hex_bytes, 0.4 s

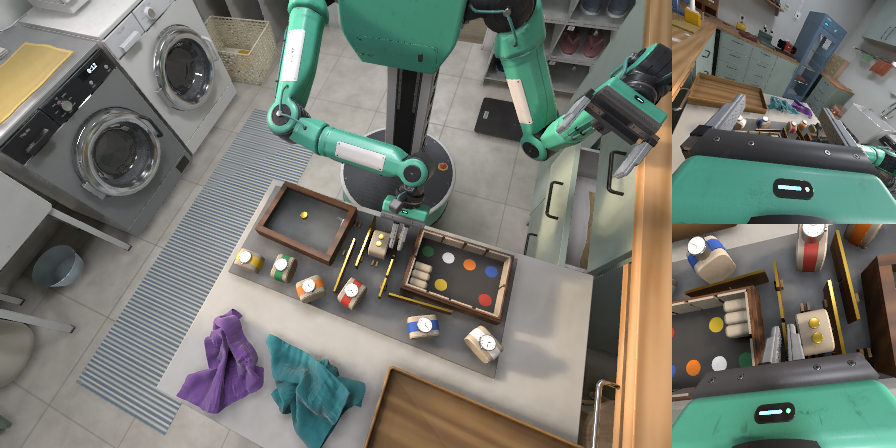R 67 808 329, -23 79 -57, -92 0 38, 10. L 387 488 360, -69 7 -72, -71 -27 65, 110. Camera 884, -10 89 44, 99 12 0

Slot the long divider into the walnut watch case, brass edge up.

7B380185F800800800E80800800800800800800000
